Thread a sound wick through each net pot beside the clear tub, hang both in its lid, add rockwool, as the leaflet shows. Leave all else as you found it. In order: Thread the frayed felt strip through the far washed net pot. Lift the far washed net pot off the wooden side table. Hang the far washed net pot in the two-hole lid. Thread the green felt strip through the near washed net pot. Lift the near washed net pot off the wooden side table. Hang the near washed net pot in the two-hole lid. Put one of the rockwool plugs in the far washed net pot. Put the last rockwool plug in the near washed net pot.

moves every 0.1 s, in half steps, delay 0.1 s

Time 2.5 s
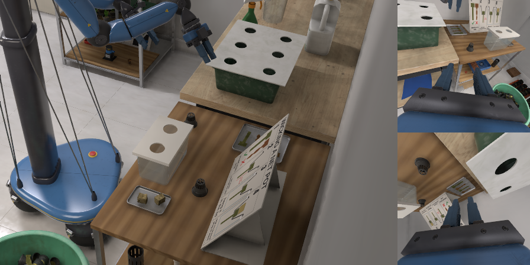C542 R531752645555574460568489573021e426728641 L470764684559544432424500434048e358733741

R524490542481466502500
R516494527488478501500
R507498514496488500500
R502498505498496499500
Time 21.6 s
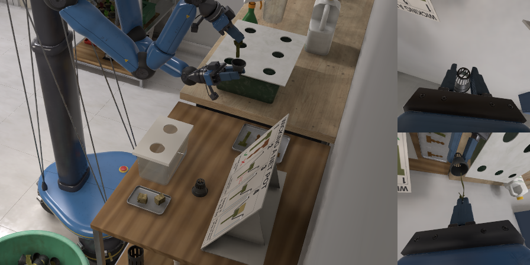C542 R552712618571570511485500599001e468739609 L556745616577456453552500586033e451762696

R503508499499496502500
R507516499497492505500
R512528499498488510500
R513536500499486513500
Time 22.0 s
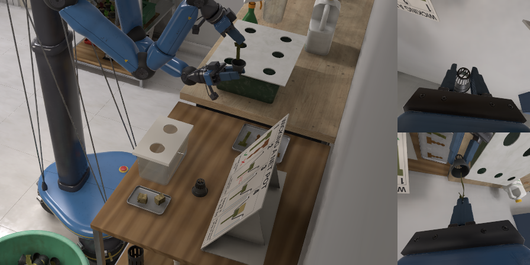C542 R553716618567573514479500598001e469739608 L556745616577456453552500586033e451762696

R509538500498492508500
R503534499498496504500
R500530500499498502500
R498530499
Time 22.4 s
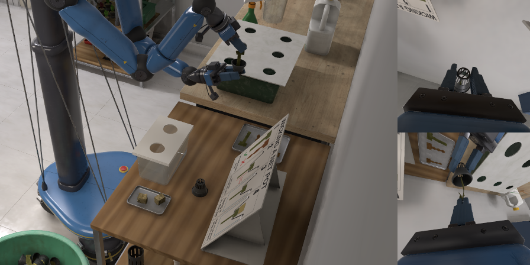C542 R555723617563576516475500597001e467740607 L556746616577456453552500586033e451762696

R497530501 L498498499
R499530502
R500526504
R501522507
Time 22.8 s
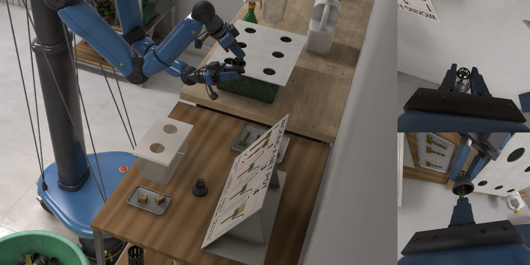C542 R555730618563576516475500597001e463744607 L556745616577456453552500586033e451762696

R501516507
R499510506
R500504504
hold
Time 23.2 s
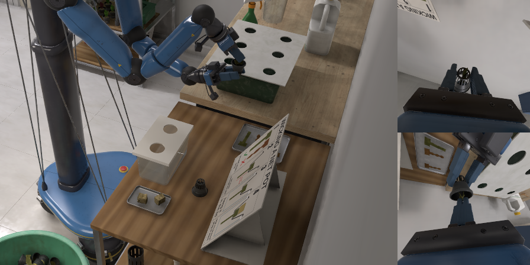C542 R555733619563576516475500597001e461745608 L556745616577456453552500586033e451762696

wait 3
R498500499500500500540
R498500499500500500540
R500500500500500500540
R500498500500500500540
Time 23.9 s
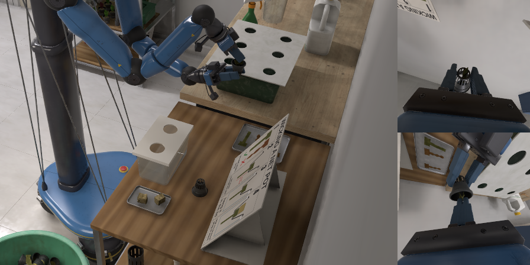C542 R555733619563576516475500597009e461745608 L556745616577456453552500586033e451762696

R500498500500500500540
R500500500500500500533
hold
hold
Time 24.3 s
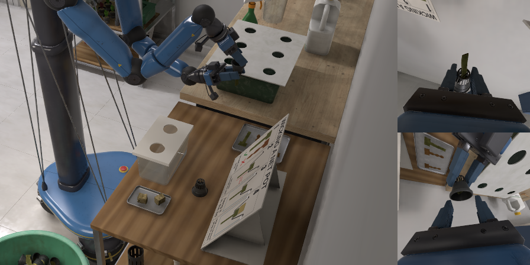C542 R555733619563576516475500597060e461745608 L556745616577456453552500586033e451762696

R498500499501500498500
R498502499502500496500
R500508500501500494500
R500512500502500490500
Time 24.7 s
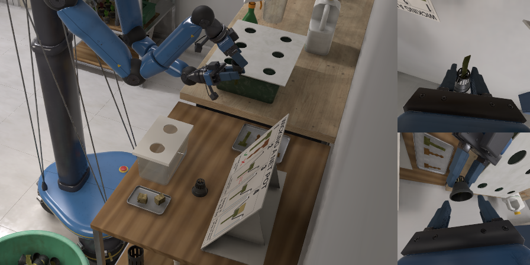C542 R555733619564575516475500597064e460745608 L556745616577456453552500586033e451762696

R498514499503500488500
R499510497502500490500
hold
hold
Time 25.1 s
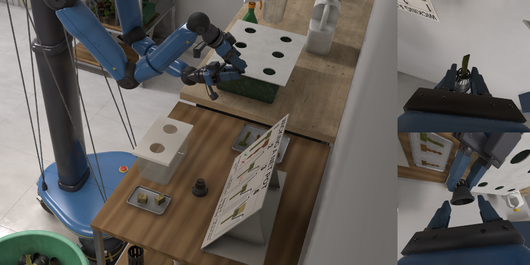C542 R555736619569570518475500597064e455749607 L556745616577456453552500586033e451762696

R499500502
R499500502500500500497
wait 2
R500500500500500500496
hold
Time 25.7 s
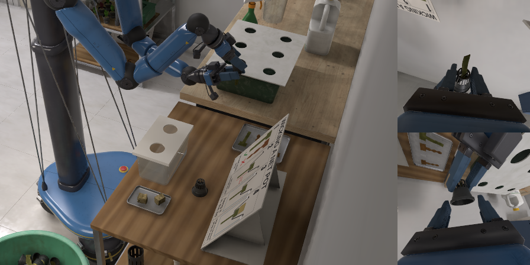C542 R555736619570570518475500597064e455749607 L556745616577456453552500586033e451762696

R500500500500500500497
hold
R500498500500500500497
hold
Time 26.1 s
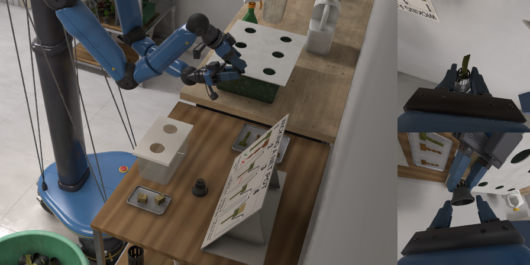C542 R555736619570570518475500597057e455749607 L556745616577456453552500586033e451762696

R498500499500500500497
hold
R499500502
hold
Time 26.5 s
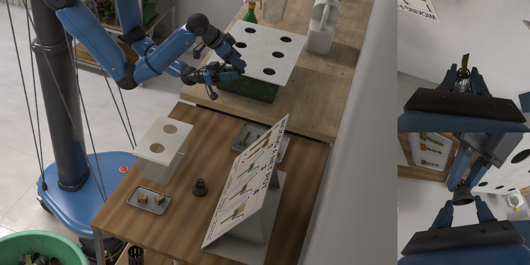C542 R555736619570570517476500597052e455749607 L556745616577456453552500586033e451762696

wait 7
L500500500500500500510
hold
hold
hold
hold
hold
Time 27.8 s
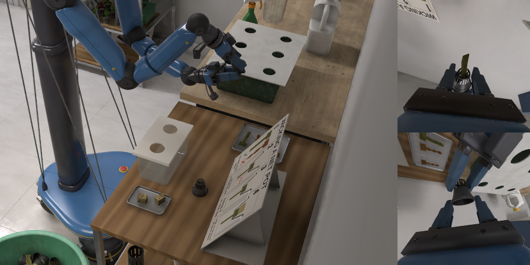C542 R555736619570570518476500597052e455749607 L556745616577456454552500586043e451762696

hold
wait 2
L491502505
R500498500 L482508509
R498496499 L470518517
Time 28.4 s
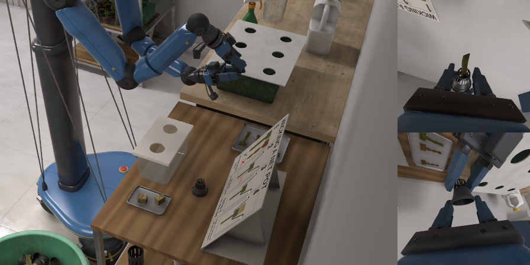C542 R555736619570570518476500597052e455749607 L554746617577456454552500586043e450762697

R498496499 L461526521502502501497
R495494496 L467534509506506507496
R488496488 L483544490511512514500
R472500471 L506554469518516524500
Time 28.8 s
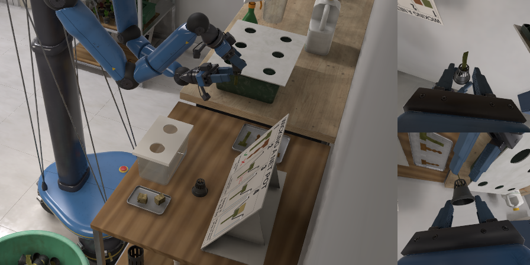C542 R554735618570569518476500597052e455749606 L548753619577461450555499584043e444763702

R459504456502502501500 L522560457522518533497
R461504460 L521546466518512528500
R470504470 L514526480510506520497
R475502477500502500500 L509518486508504517500
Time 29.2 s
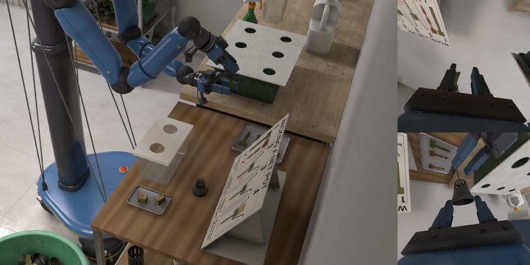C542 R546736610570570518476499597052e449753603 L551764612577483438563501578033e447763700

R474502479 L510516489508502515497
R474502479 L508516488507504512500
R476502475500502500500 L508516484507504512497
R471502468 L509522480509504518500
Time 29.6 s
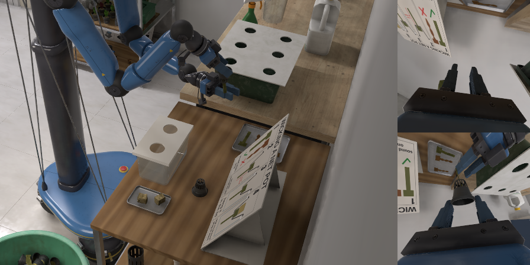C542 R541737606570569517477499597052e446754601 L553767609576494436565503576030e448762699

R446508446502504501500 L515536469517502530497
R423510424502506501500 L520550458525500541500
R412510414500506500500 L521556455530496545497
R411510412500506500500 L519558456531492546500
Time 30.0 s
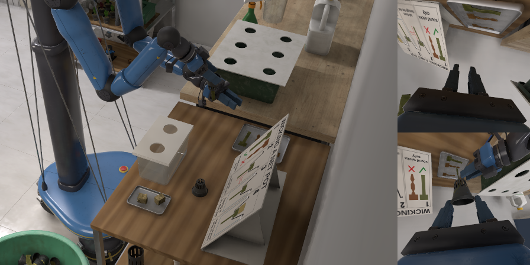C542 R530738594570569515480498598052e438758598 L556775603574518435565508576024e453761694

R412510414500508500500 L523560460533484542500
R413510417500510500500 L523560465534478536500
R413512417500512500500 L516548470530476530500
R411512416499512502500 L509536476526478524500
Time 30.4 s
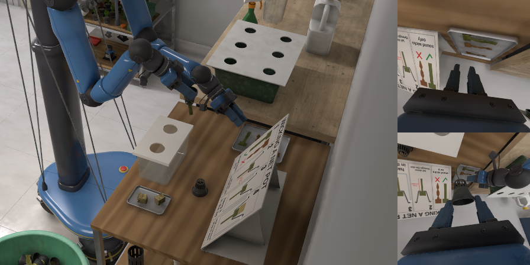C542 R510740575572569511486498599052e424761595 L562788594569555452553507584021e466754679

R411514416497512501500 L502522486519486516500
R415516418497514501500 L499510493512492508500
R423516428497514501500
R435514441497510501500
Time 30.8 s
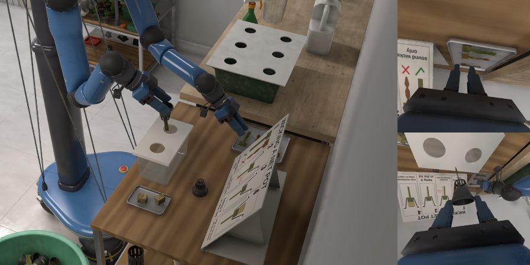C542 R491743556572569504496499600052e415763595 L563794590566569470542500591021e472746668

R455512459499508502500
R474508475
R488504488499502502500
hold
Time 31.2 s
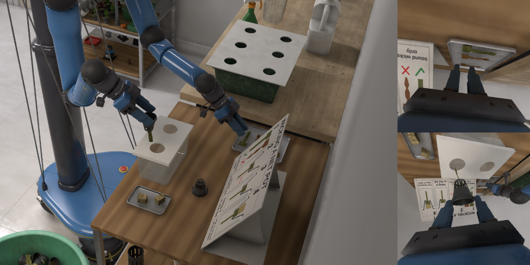C542 R480746547572569499501499600052e411763596 L563794590566569470542500591021e472745668

hold
hold
L500500500500498500500
hold
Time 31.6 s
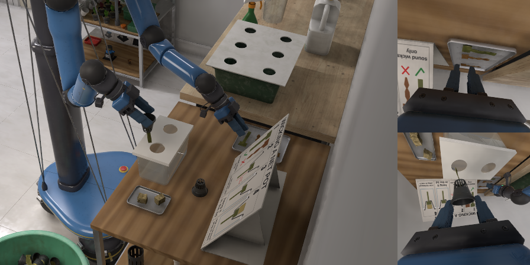C542 R480746546572570499502500600052e411763595 L563794590566569470541500591021e472745667

hold
hold
hold
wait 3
R508506502
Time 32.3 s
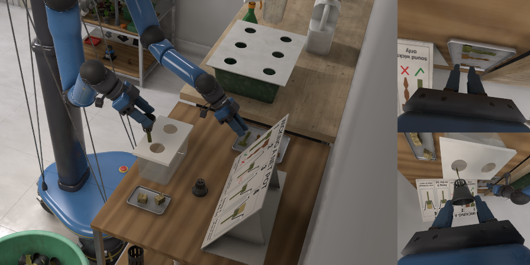C542 R480746546572570499502500600052e411763595 L563794590566569471541500591021e472745667

R517514501
R528524502499500497500
R532534502
R523544502501500498500
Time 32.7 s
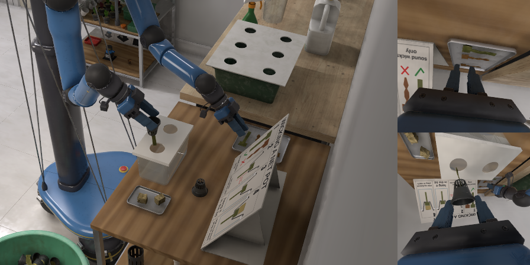C542 R485750547573569499502500600052e411763597 L563794590566569471541500591021e472745667

R511548501
R503550499
R500550500
R500548500
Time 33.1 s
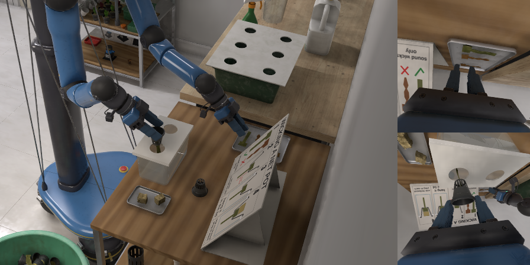C542 R487763547573568499502500600052e407764604 L563794590566569471541500591021e472745667

R503544499
R502538501
R500532500
R498526499
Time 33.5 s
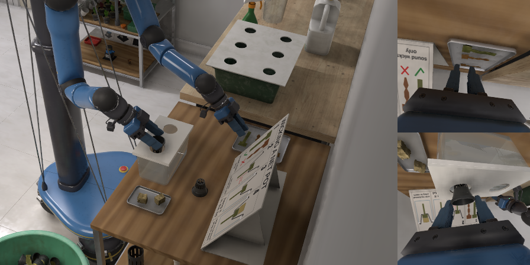C542 R488771547573568499502500600052e405764607 L563794590566569471541500591021e472745667

R498518499
R500512500
R500508500500500500514
hold
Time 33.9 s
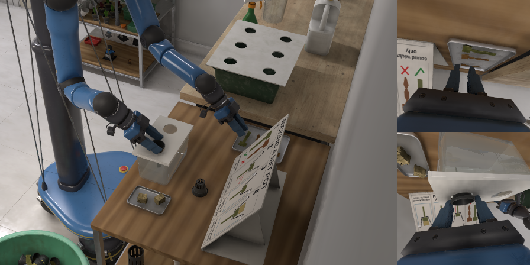C542 R488775546573568499502500600052e404764609 L563794590566569471541500591021e472745667

hold
hold
hold
hold
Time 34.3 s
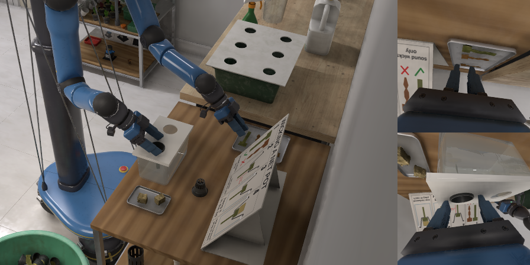C542 R488775546573568499502500600066e403764609 L563794590566569471541500591021e472745667

hold
hold
R500486500
R502472501498500499497
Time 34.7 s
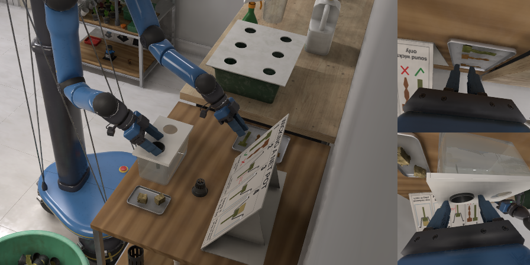C542 R488774547573568499502500600066e404764609 L563794590566569471541500591021e472745667

R511462496494496504496
R522460491489490510500
R544470481476482518500
R563484474466476526500 L500500500
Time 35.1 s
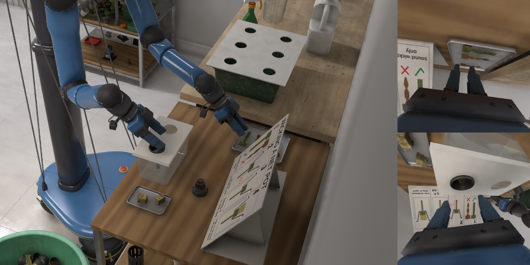C542 R491767545569572498496507600062e407764604 L563794590566569471541500591021e472745667

R572492474462474529497
R571496476460472530500
R566500478458472529497
R558508481457474531500
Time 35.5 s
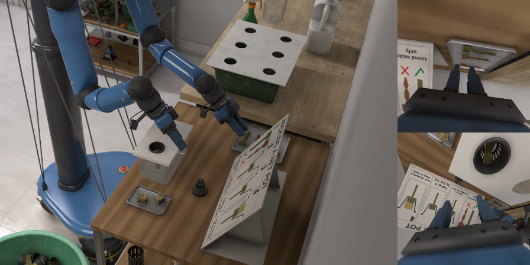C542 R507765539554583487471533590056e422761591 L563794590566569471541500591021e472745667

R549516481458474533497
R542522482461472535500
R534528485464472538497
R527530489465472541500
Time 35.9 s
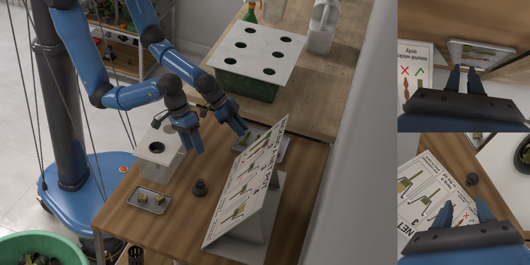C542 R518770535535589470443546568050e435757588 L563794590566569471541500591021e472745667

R523530493465470541497
R517530497467470542500
R511530501468470545500
R508528502468472545500
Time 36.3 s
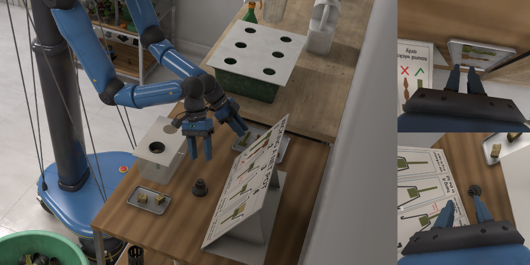C542 R523777534512586450413534537047e445753590 L563794590566569471541500591021e472745667

R505532504469472543500
R502534505468470540500
R499532506472474536500
R497526507475478530500
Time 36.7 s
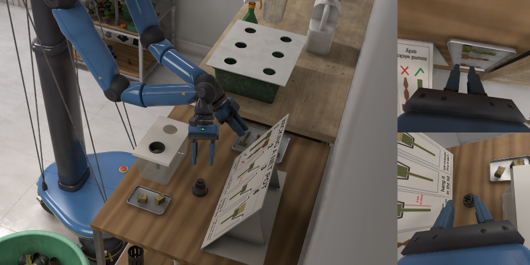C542 R523785535500574432401510511047e447753595 L563794590566569471541500591021e472745667

R497518505482484520500
R498512504490490511500
hold
hold
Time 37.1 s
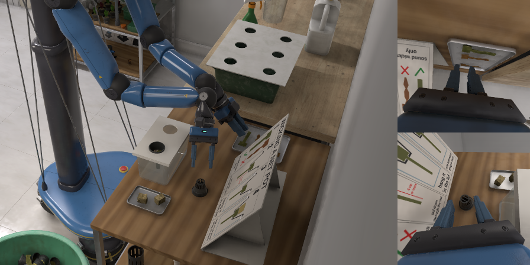C542 R523788535498567426400500502047e446754597 L563794590566569471541500591021e472745667

R500498500500500500500
hold
R500500500
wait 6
R499506497 L500504500
R499514493 L503512499
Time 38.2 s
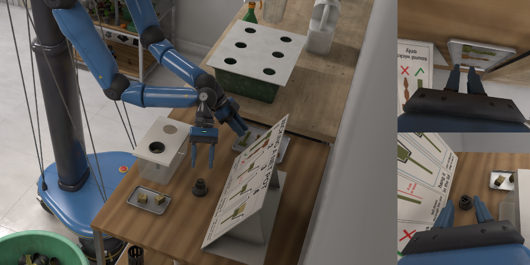C542 R523788535498567426400500502047e446754596 L563794590566569471541500591021e472745667

R499526484 L505526498500502500500
R499536478 L508534497
R499538478 L508536497
R499534478498500499500 L505532498
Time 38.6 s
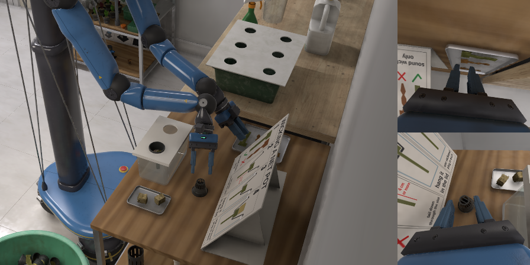C542 R523793532498567426400500502047e446753595 L564799589566569470542500591021e474744666

R499528479 L503524499
R499520484 L500518500
R500512487 L497512501
R500508491 L498506499
